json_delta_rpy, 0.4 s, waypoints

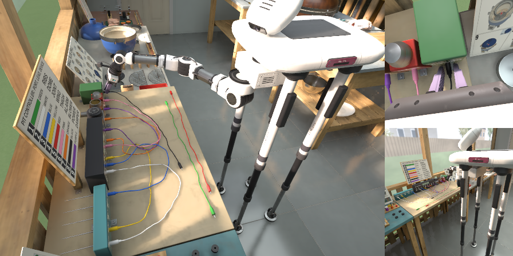R 855 -450 57, 48 1 -88, 1 -100 0, 23. Base. Camera 766 849 882, -25 -70 -67, -96 29 5

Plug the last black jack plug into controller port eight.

{"arm": {"position": {"x": -30.5, "y": 13.6, "z": 39.4}, "rotation": {"roll": 0.1, "pitch": 0.1, "yaw": 1.8}}}
